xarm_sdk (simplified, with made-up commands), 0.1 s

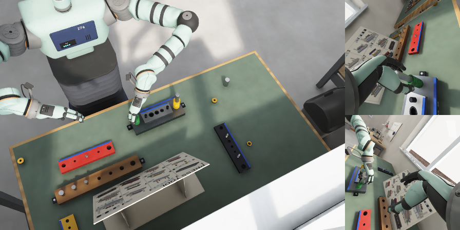R 514 -126 315, 10 36 -93, 57 74 35, 69, tips 12 -2 104, 20 80 106, 6 81 105. L 489 106 101, -1 -1 -100, -71 70 0, 43, tips 13 -11 105, 20 -66 106, 5 -67 105. Base. Camera 1042 -39 1229, -38 23 -89, 44 90 4
right.set_servo_cartesian([514.4, -126.0, 314.7, 159.4, -7.7, 145.3])
right.set_gripper_position(731)
right.move_thumb(12.5, -1.6, 104.4)
right.move_index(20.5, 80.2, 105.6)
right.move_middle(5.7, 80.5, 105.3)
left.set_servo_cartesian([489.1, 106.3, 100.5, 180.0, -1.1, -134.7])
left.set_gripper_position(449)
left.move_thumb(12.8, -11.5, 104.9)
left.move_index(19.8, -66.5, 105.8)
left.move_middle(4.8, -66.8, 105.4)
base.move(0.0, 0.0, 0.0)

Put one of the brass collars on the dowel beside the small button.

right.set_servo_cartesian([514.1, -126.1, 314.8, 159.4, -7.7, 145.3])
right.set_gripper_position(733)
right.move_index(20.5, 80.6, 105.5)
right.move_middle(5.7, 81.1, 105.3)
left.set_servo_cartesian([489.0, 106.9, 150.1, 179.9, -1.1, -134.7])
left.set_gripper_position(451)
left.move_thumb(12.9, -11.4, 104.9)
left.move_index(19.7, -66.4, 105.8)
left.move_middle(4.8, -66.8, 105.3)
